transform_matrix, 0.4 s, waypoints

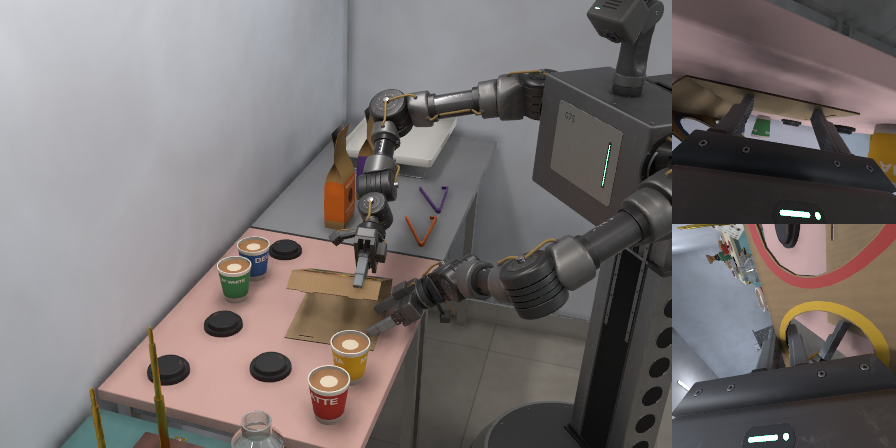R 616 -72 126, 50 76 -41, -22 -35 -91, 13. L 566 -83 18, 66 -42 -62, 54 84 0, 80. Base. Camera 1168 1279 1058, -31 -83 -47, -94 34 1
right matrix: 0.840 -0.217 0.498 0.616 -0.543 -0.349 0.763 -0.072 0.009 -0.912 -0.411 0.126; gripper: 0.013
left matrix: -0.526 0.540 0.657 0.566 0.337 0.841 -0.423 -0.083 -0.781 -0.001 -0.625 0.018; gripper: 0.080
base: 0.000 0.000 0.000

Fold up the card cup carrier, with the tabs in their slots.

right matrix: 0.840 -0.353 0.411 0.626 -0.542 -0.548 0.637 -0.059 0.000 -0.758 -0.652 0.103; gripper: 0.009
left matrix: -0.543 0.543 0.641 0.565 0.348 0.840 -0.416 -0.081 -0.764 -0.003 -0.645 0.006
